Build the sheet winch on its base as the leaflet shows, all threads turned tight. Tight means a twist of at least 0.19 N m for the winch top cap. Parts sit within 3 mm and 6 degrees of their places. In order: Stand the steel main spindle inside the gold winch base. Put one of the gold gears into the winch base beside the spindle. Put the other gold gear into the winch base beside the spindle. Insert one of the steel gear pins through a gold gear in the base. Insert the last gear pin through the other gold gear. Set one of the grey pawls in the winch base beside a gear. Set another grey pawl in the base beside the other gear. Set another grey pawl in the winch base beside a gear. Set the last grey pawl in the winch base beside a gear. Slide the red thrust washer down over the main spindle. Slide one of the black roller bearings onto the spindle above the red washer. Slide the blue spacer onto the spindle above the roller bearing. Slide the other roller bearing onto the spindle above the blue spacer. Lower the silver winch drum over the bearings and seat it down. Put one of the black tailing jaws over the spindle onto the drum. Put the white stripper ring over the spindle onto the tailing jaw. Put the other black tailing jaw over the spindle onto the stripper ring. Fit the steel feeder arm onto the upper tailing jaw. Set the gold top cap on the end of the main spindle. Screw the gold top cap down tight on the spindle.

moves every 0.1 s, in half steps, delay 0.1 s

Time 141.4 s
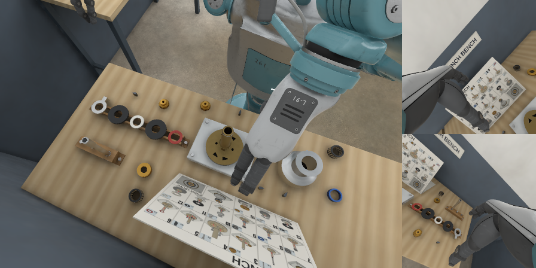C569 R438589370500600500449500414096t515488623i521606624m504606625e466575452 L518581271500600500551500586096t515512623i521394624m504394625e595569292

hold
R497500501
R492500506498502499500
R479502512494502498500
R466504520489504494500
R453508527485506493500
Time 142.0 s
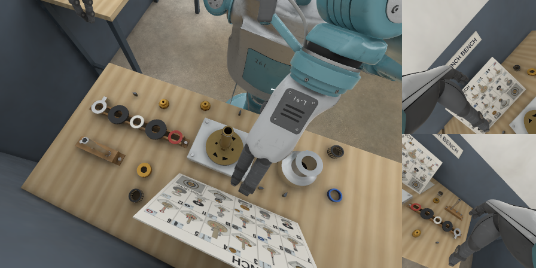C569 R436589370500600499448499414096t515488623i521606624m504606625e465577453 L518581271500600500551500586096t515512623i521394624m504394625e595569292

R442516530484506491500
R434524529484504491500
R429536525483502488500
R427546516483502486500e461576491
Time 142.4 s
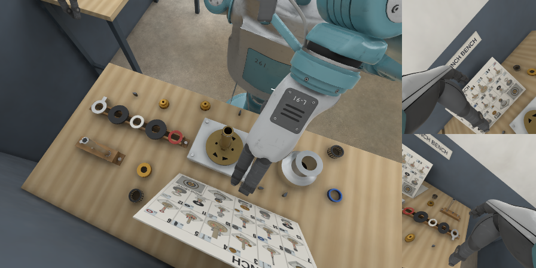C569 R424592376507599487445493417096t515488623i521606624m504606625e460588456 L518581271500600500551500586096t515512623i521394624m504394625e595569292

R430556501485498487500e455578477
R435564481487494487500e453578464
R442566458491490489500e450570446
R453564436495486490500
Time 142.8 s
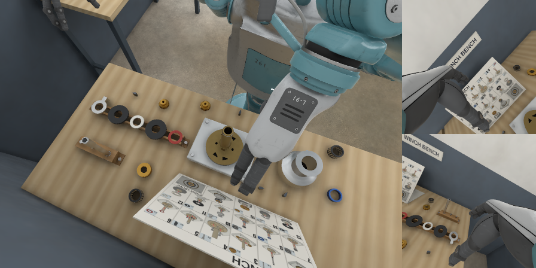C569 R410604376517595475445488417096t515488623i521606624m504606625e451604452 L518581271500600500551500586096t515512623i521394624m504394625e595569292

R468558418500484494500e453546417 Le502500501
R478544405503480499500e458528409
R492524396506478506500e468508405
R501512395509478511500e475494403
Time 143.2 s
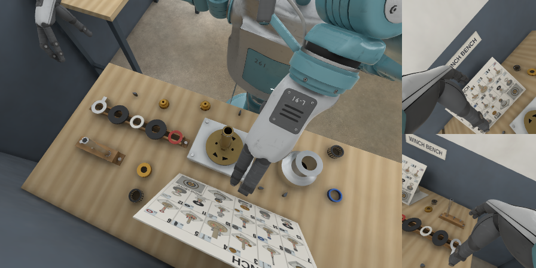C569 R403615363525594476453490412096t515488623i521606624m504606625e441614434 L518582271500600500551500586096t515512623i521394624m504394625e595569293

R507498399512480514500e484476408
R513486408513480519500e491466413
R516474419512482521500e497460419
R516470432512486521500e503460432
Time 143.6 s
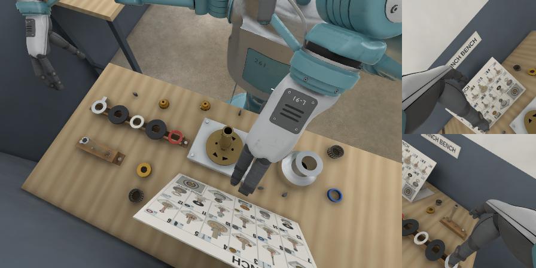C569 R404616339519597488471494405096t515488623i521606624m504606625e437610414 L518581271500600500551500586096t515512623i521394624m504394625e595569293

R514468446510490520500e507458447
R512468458508492520500e508462456
R510470470508494515500e509468467
R508478482505496510500
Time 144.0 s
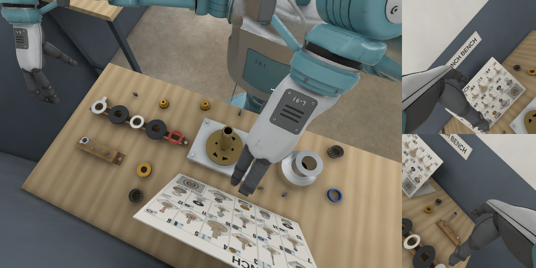C569 R406609327505600497480498402096t515488623i521606624m504606625e438602402 L518581271500600500551500586096t515512623i521394624m504394625e595569293

R503490490502498507500
R501498496
hold
R500500500
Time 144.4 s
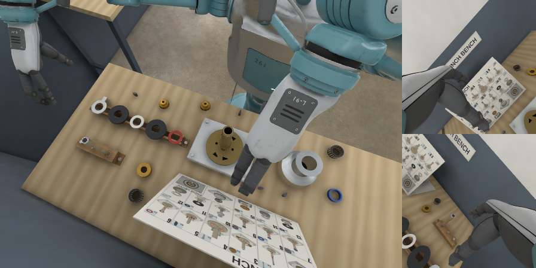C569 R407607325500600500482500402096t515488623i521606624m504606625e439599399 L518582271500600500551500586096t515512623i521394624m504394625e595569293

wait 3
Ri501500500m501500500
Ri502500500m502500500
hold
hold
Ri501500500
hold
hold
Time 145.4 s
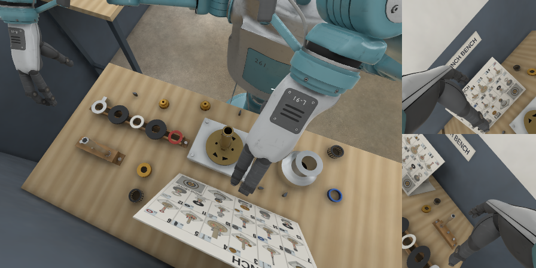C569 R407607325500600500482500402096t515488623i524605624m506606625e439599399 L518581271500600500551500586096t515512623i521394624m504394625e595569293

B501499502
B506496513
B514491529
B520487542
B521487544
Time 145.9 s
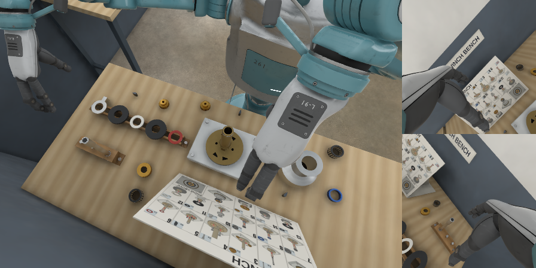C569 R407606317500600499486499401096t515488623i524605624m506606625e437599392 L521581268500600500547500588096t515512623i521394624m504394625e597569292

B515490533
hold
R503496505500500500500
hold
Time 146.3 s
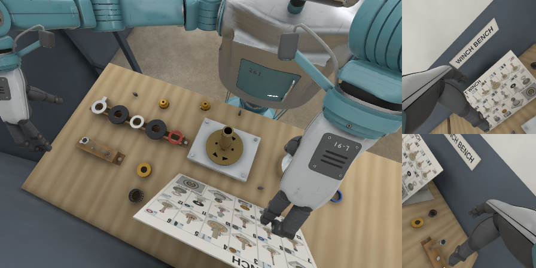C569 R409607296500600500495500400096t515488623i524605624m506606625e431599374 L527582258500600500539500592096t515512623i521394624m504394625e600569291

hold
hold
hold
hold
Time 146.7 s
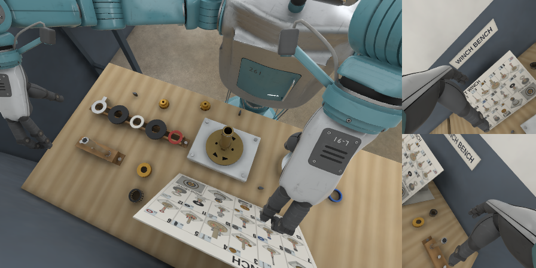C569 R409607298500600500495500400096t515488623i524605624m506606625e431599375 L527582259500600500539500592096t515512623i521394624m504394625e600569291

hold
R500502500i500498501
R500512500t500505501i500491501m500494500
R499526502t500511501i500486501m500488500
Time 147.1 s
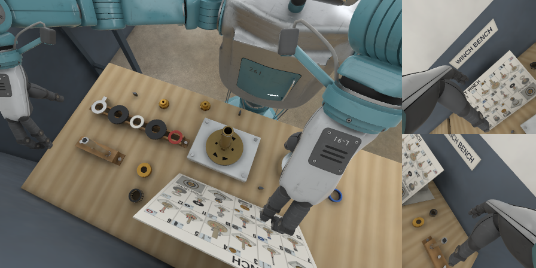C569 R409607298500600500495500400096t515488623i524604625m506606625e431599375 L527581259500600500539500592096t515512623i521394624m504394625e600569291

R499546504t500511501i500488500m500488500
R499560504t500513500i500490499m500488500
R500574506t500512500i500489500m500488500
R500580506t500512500i500488500m501488500
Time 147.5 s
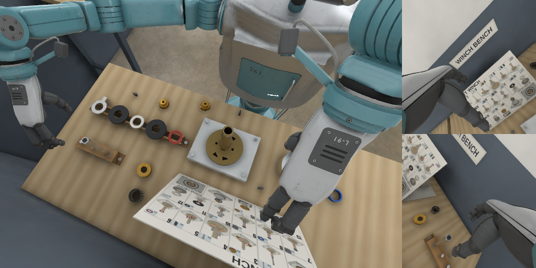C569 R409615298500600500495500400076t515500624i524590625m506593625e429604379 L527581259500600500539500592096t515512623i521394624m504394625e600569291

R500576506t500512500i500488500m501488500
R499564504t500511500i500495500m500489500
R499544502t500508500i500495500m500495500
R500528500t500503500m500496500
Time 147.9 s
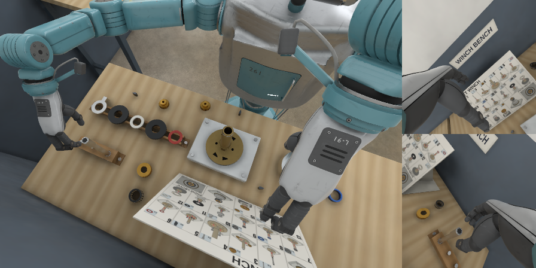C569 R409632300500600500495500400045t515516624i524576625m506577625e427612386 L527581259500600500539500592096t515512623i521394624m504394625e600569291

R500514500t500498500i501500500m500499500
R500506500t500508499i500496500m500494499
Rt500501500i500499500m500499500
Rt500508499i499495499m500496499
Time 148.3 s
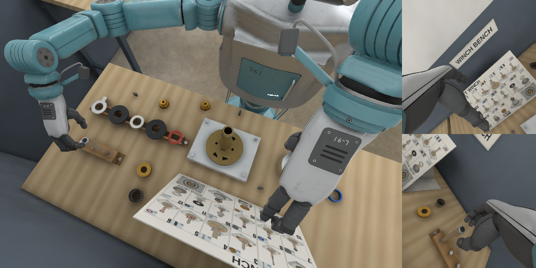C569 R409635300500600500495500400037t515521624i524573625m507573625e427613387 L527581259500600500539500592096t515512623i521394624m504394625e600569291

Rt500498500i500501500m500502500
Ri500502500
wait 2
R499508496
R497516491
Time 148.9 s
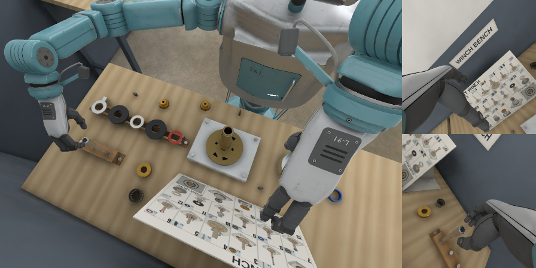C569 R409635300500600500495500400038t515520624i524574625m507574625e427613387 L527581259500600500539500592096t515512623i521394624m504394625e600569291

R497526489
R499530491
R499528496e499502504
R499520497
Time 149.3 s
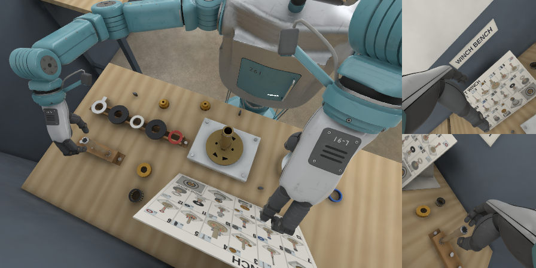C569 R408640298500600500495500400039t515520624i524574625m507574625e427615386 L527581259500600500539500592096t515512623i521394624m504394625e600569291

R500510500
hold
hold
hold
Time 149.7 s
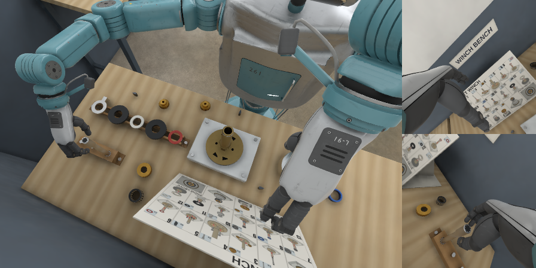C569 R408642297500600500495500400039t515520624i524574625m507574625e427615387 L527581259500600500539500592096t515512623i521394624m504394625e600569291

Rt500505500i500495500m500495500
Rt500511500i500489500m500490500
Rt500511500i500489500m500489500
Rt500510500i500489500m500489500
Rt500502500i500499500m500499500
